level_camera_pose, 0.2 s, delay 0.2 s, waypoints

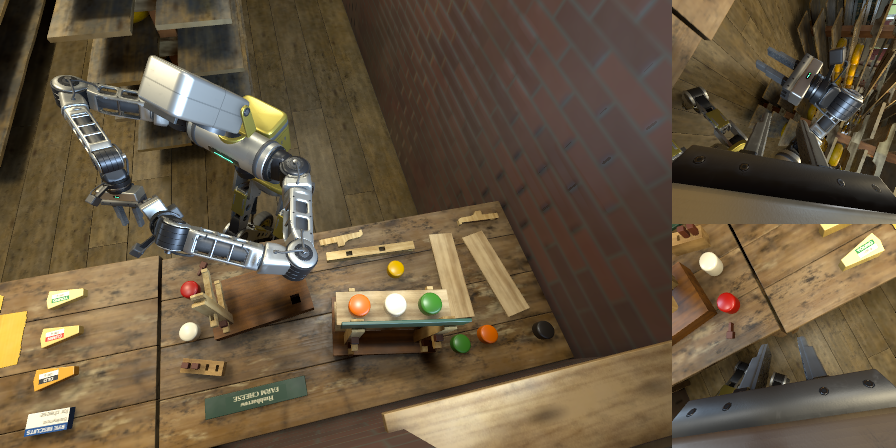R -588 925 442, -3 90 -44, -100 -1 6, 38. L -452 784 412, -59 55 59, -33 -83 45, 36. Base. Camera 1119, 4 90 43, 100 -4 0
R353731361497590456400499506038 L387696353441555559467417545036 B500500500

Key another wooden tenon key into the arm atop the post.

L382713351438571533496455589036
